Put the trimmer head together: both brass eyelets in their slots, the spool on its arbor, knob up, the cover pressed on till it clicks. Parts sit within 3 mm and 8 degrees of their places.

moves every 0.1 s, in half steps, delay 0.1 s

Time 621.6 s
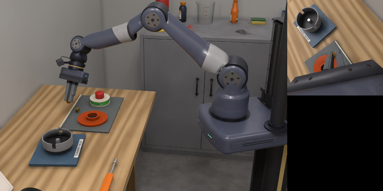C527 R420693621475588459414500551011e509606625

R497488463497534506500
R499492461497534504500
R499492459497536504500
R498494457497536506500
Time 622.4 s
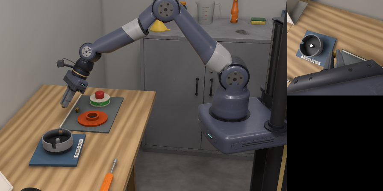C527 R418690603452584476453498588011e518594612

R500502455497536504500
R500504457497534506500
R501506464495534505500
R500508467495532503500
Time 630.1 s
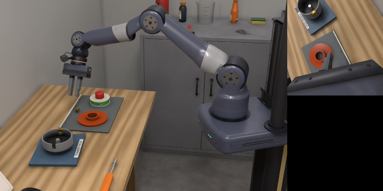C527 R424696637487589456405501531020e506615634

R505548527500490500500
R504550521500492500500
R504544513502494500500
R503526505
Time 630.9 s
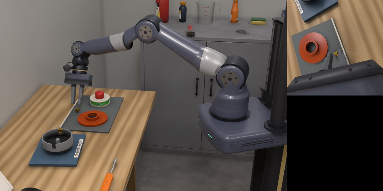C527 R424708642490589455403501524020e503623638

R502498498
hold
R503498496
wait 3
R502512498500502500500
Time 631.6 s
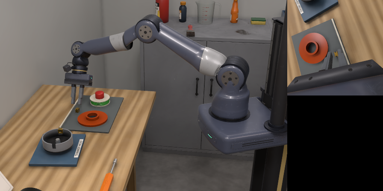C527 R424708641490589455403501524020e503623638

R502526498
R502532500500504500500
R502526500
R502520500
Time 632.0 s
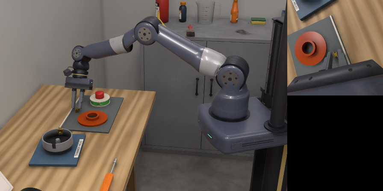C527 R424713641489589456403501526020e502625638

R502512498
R502504500
hold
R502498500
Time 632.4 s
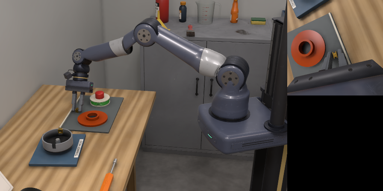C527 R424716641489589456403501526020e502627638

hold
R502498498500500500481
hold
hold
hold
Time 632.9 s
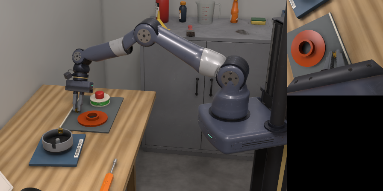C527 R424716641489589456403501526011e502627638

R502494500
R502472498
R501448494500502500500
R500430480500510502500
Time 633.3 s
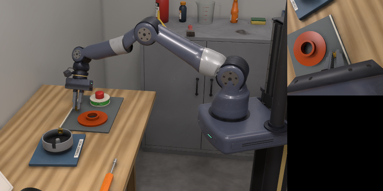C527 R424710641489589456404501527011e503624638

R497422463498520502500
R496422444497526504500
R496432434497528504500
R495452436497530504500
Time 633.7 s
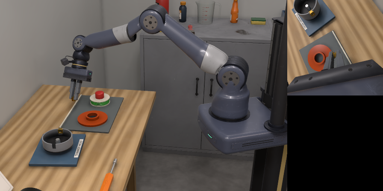C527 R423696631480588457409500541011e507612633

R494472442497532504500
R493484438497534504500
R492490431497534504500
R493492428497534506500
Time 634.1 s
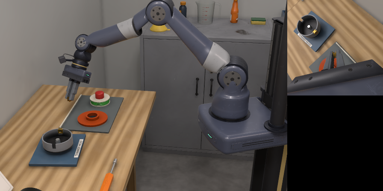C527 R421691617468587462422499563011e513601624

R495494428497534506500
R495494426497536504500
R493494426497534504500
R493496426497534506500
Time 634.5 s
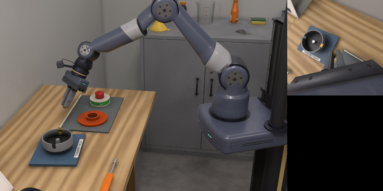C527 R419690601456585471442497581011e517596613

R494498424497534506500
R494500422497534504500
R494500422495534503500
R494502420495536503500
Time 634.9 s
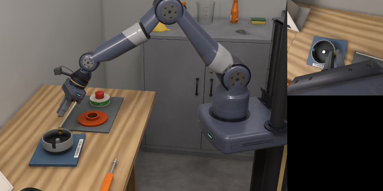C527 R417690584448583483465497593011e519594602

R496502420497536504500
R498506433497534504500
R498508445495532503500
R496514453495524503500
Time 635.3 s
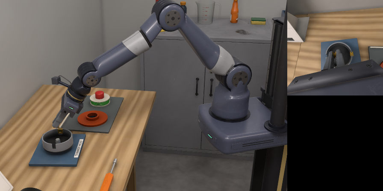C527 R415691568442582496490498600011e518596590

R498522455497516504500
R501530464500512502500
R499530473500510502500
R501520486
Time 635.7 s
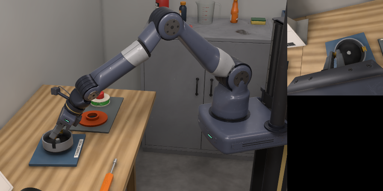C527 R414697559441580503503498600011e516602583

hold
hold
hold
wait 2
R501498504500502500500
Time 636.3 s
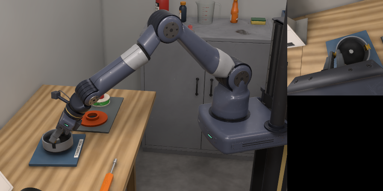C527 R414699558440580504504499600011e515604581

hold
hold
hold
R499506504
R499512504
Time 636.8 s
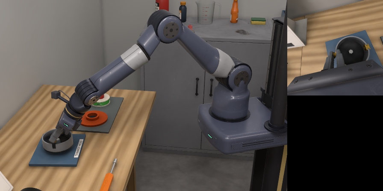C527 R414699558440580504505499600011e515604581

R499510504
R500506502
R502502500
R502502498
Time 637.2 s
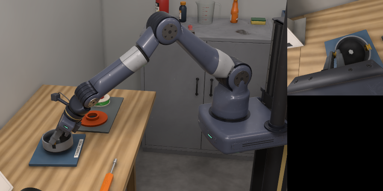C527 R414701558440580504505499600011e514605581

R503502496
hold
R504500501
R508500501500500498500
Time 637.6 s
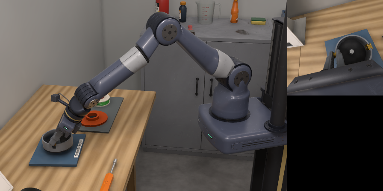C527 R414702558440580504505498600011e514605580

R508500503499500494500
R505500505500500490500
R505500507500500488500
R503502505499500486500
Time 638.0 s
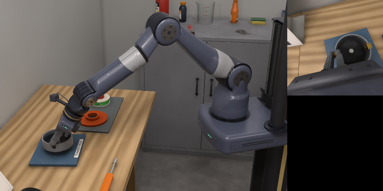C527 R414702558444583504505498600011e514605581

R502504502499500486500
R502504502500500488500
R500504502500500490500
R500504502499500494500
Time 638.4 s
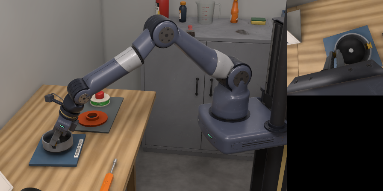C527 R414703558453588504505499600011e512608581

hold
hold
R502504500
R502510502
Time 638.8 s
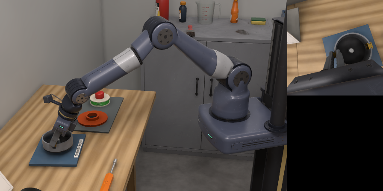C527 R414703558454589503505499600011e511609581

R500510502
R500506502
R502504500
R502502500500502500510
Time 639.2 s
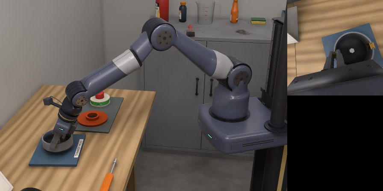C527 R414706558454589503505499600011e510610581

R502500502500500498509
hold
R502498502500500500500
hold
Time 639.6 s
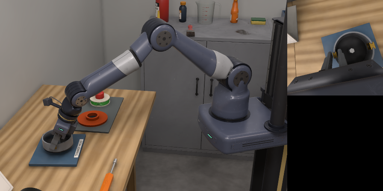C527 R414706558455589504505499600020e510611581

hold
R503474505
R506450513500500500536
R513446543500502502500
R521456573
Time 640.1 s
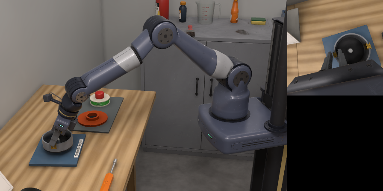C527 R414701559455589504505499600024e512608582

R526466590500502500500
R529474597500502500500
R529484599500504502500
R530490601
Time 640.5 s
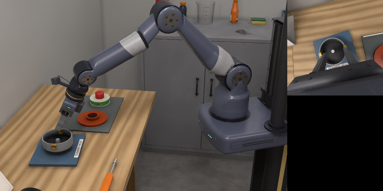C527 R420693577454589504507499600056e518597592

R531492599500502500500
R530492601500504500500
R530496601
R530498601502502500500
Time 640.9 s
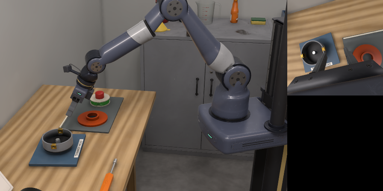C527 R426691599454588505509500600056e523590602

R530498601502502502500
R530500601
R530500601500504500500
R530502601
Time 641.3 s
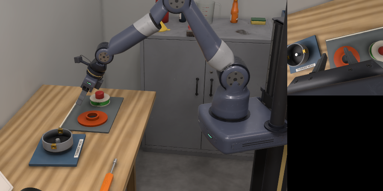C527 R433692621453588505510499600056e527587612

R530502601502502502500
R531504599502502502500
R528506594502504500500
R527510588
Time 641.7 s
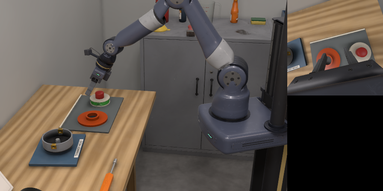C527 R440692643452588506512500599056e530586622

R523516575500502500500
R520522560
R514528547
R512530535500502500500
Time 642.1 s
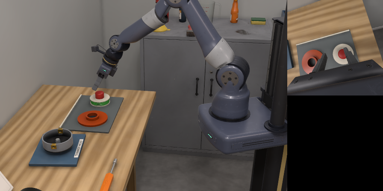C527 R444696660452588506513500599056e530587630

R507518518
R503504505
hold
hold
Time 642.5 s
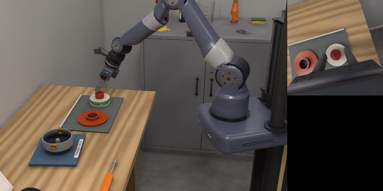C527 R446700665452588506514500599056e529589633

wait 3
R501500496
hold
hold
R502498500
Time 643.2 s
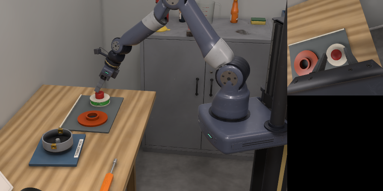C527 R446700664452588507514500599056e529589633

hold
R502508500
R502524500
R500534500
R500534500
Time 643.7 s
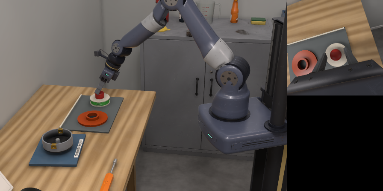C527 R446704664452588506514500599056e527591634

R500526498
R502518498
R502510500
hold
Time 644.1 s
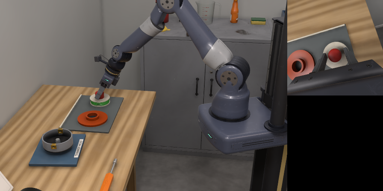C527 R446709664452588506514500599056e524594635

hold
hold
R502498498500500500460
R502498498500500500460
R500498500500500500460
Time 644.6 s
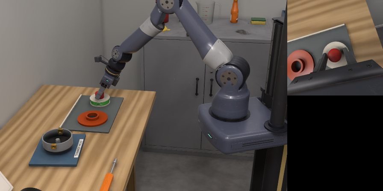C527 R446709664452588506514500599048e524594635

R500498500500500500460
R502500500500500500490
R502498500502500500490
R502486498500500500490
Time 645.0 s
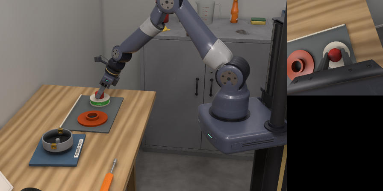C527 R446709664452588506514500599038e524594635

R501462496
R495438483500498500500
R489424459500494500500
R483424438500490500500
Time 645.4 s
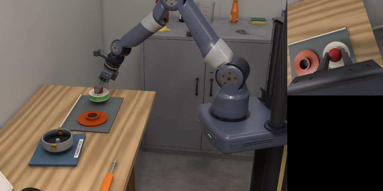C527 R444698660452588506512500599038e529588631

R477434425500486500500
R471452413500484500500
R468472405500484502500
R470486399500484502500
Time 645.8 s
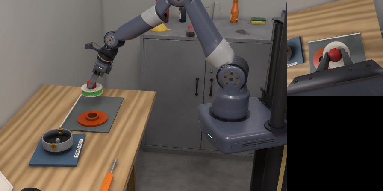C527 R439688644452588502502499600038e532585624

R470492399500484500500
R469494401500484500500
R468496399498484502500
R468496399500484502500
